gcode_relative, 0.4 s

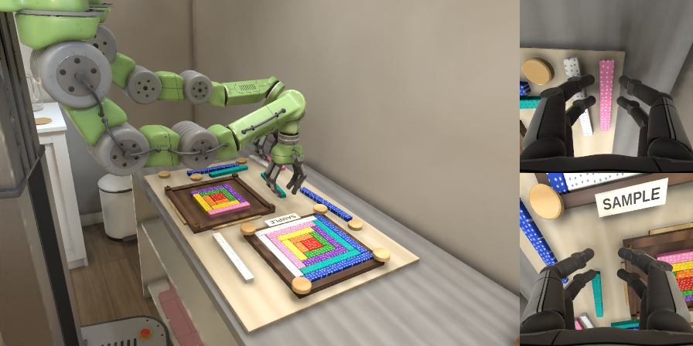R 587 -11 78, 0 0 -100, -100 -7 0, 34, tips 18 -25 147, 18 25 146, -18 25 147, -18 -25 146. L 660 352 41, 0 0 -100, 97 24 0, 34, tips 18 25 147, 18 -25 147, -18 -24 146, -18 25 147. Base. Camera 197 -941 594, 29 86 -42, 95 -29 5

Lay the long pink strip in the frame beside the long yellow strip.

T1 G91 G1 X0.0 Y0.0 Z0.0 A0.0 B0.0 C0.0 S33.9
T2 G91 G1 X-0.5 Y-1.2 Z-6.2 A0.0 B0.0 C0.0 S31.8
T2 M100 (thumb) 0.0 -2.0 0.0
T2 M100 (index) 0.0 1.5 -0.1
T2 M100 (middle) 0.0 1.3 -0.1
T2 M100 (ring) 0.0 -1.5 0.0
